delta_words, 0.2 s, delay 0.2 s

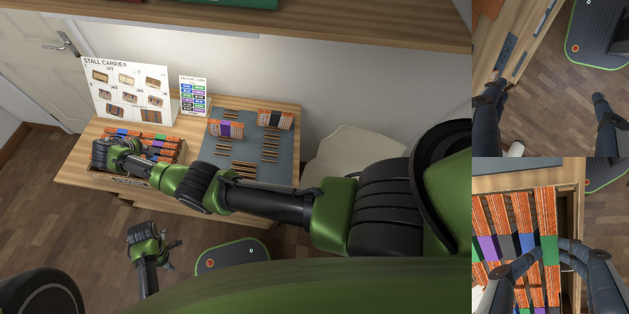R -366 764 372, 4 100 2, -16 2 -99, 20, tips 0 -19 146, 12 18 146, -12 18 146. L -276 918 59, -6 98 16, 35 17 -92, 126, tips 0 75 145, 12 -74 147, -12 -74 147. Base. Head -15 62. Camera 904, 0 88 47, 100 0 0

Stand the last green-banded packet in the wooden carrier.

R left 1 down 21 near 1 tipaway 1 close 15t500511497i500491497m500491497 L right 0 tipaway 0 B500500500
